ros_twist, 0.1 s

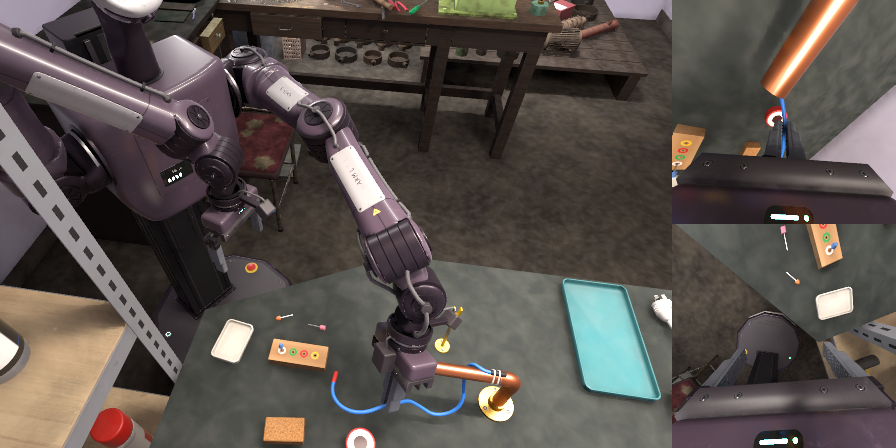R 303 -30 946, 3 -5 -100, 26 -96 6, 110. L 706 -54 903, 19 -44 -88, 85 -37 37, 6. Camera 797 -286 1621, -44 48 -76, 74 67 0

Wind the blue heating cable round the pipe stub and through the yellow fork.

right_twist: {linear: {x: 0.001, y: -0.005, z: 0.000}, angular: {x: 0.00, y: 0.00, z: 0.00}}
right_gripper: {position: 0.110}
left_twist: {linear: {x: 0.176, y: 0.001, z: 0.100}, angular: {x: -0.33, y: -0.60, z: 0.00}}
left_gripper: {position: 0.007}
